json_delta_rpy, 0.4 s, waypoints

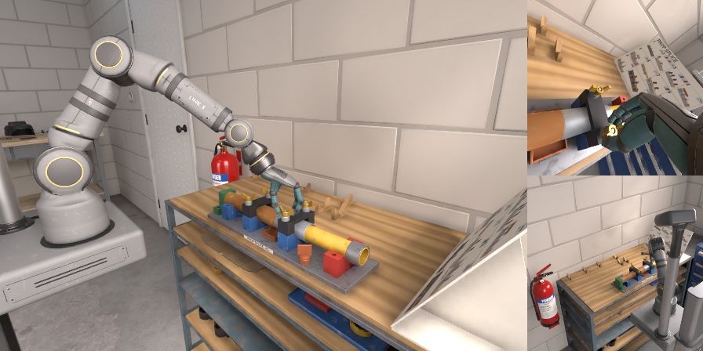R 455 -297 132, -1 1 -100, 58 -81 -2, 23, tips 9 21 105, 18 55 106, 5 57 106. Base. Camera -6 -749 411, 63 72 -28, 75 -66 -4

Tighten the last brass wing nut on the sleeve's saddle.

{"arm": {"position": {"x": 0.4, "y": -4.0, "z": 1.0}, "rotation": {"roll": -0.7, "pitch": -0.1, "yaw": -35.6}, "grip": 0.11, "thumb": {"thumb_x": 8.7, "thumb_y": 4.7, "thumb_z": 0.0}, "index": {"index_x": 0.2, "index_y": 0.5, "index_z": -0.7}, "middle": {"middle_x": -1.1, "middle_y": -2.4, "middle_z": -0.5}}, "base": {"forward": -0.2, "left": 0.5, "turn_left": 0.0}}
